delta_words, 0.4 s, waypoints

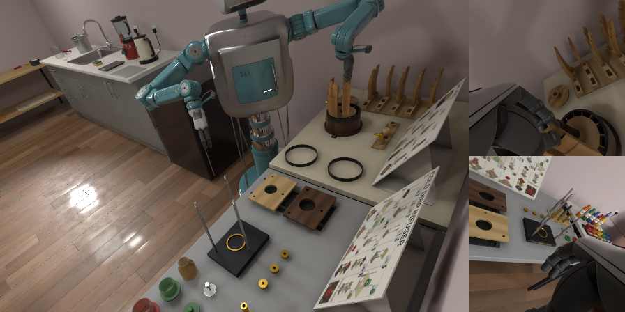R -245 612 950, 0 100 0, 12 0 -99, 59, tips 15 10 124, 24 84 125, 6 84 125. L 372 533 1114, -2 100 -4, -35 -5 -94, 3, tips 15 -37 123, 23 -54 125, 6 -55 124. Base. Camera 1575, -13 60 79, 98 21 0

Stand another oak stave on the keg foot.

R away 1 open 1t500500500i500501500m500501500 L left 8 cw 6 close 3t509450463i493527484m498525483 B500500500
